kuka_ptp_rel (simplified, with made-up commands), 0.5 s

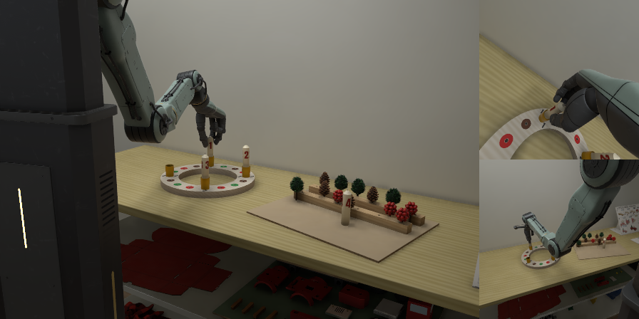R joints -2 29 80 -13 -72 20, 775 -7 116, 4 -1 -100, 95 -31 4, 29, tips 19 33 148, 31 81 150, 9 81 149, -13 51 73. Torso joints 647. Base. Camera -813 -559 506, 93 26 -26, 27 -96 1

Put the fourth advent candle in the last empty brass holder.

PTP_REL {A1 1.74, A2 0.14, A3 7.65, A4 0.92, A5 -7.68, A6 -1.79}
GRIP(31.3)
SET_thumb({thumb_x -0.2, thumb_y -1.5, thumb_z 0.0})
SET_index({index_x 0.1, index_y 1.1, index_z -0.2})
SET_middle({middle_x 0.0, middle_y 1.3, middle_z -0.2})
SET_ring({ring_x 0.1, ring_y -2.6, ring_z 5.9})
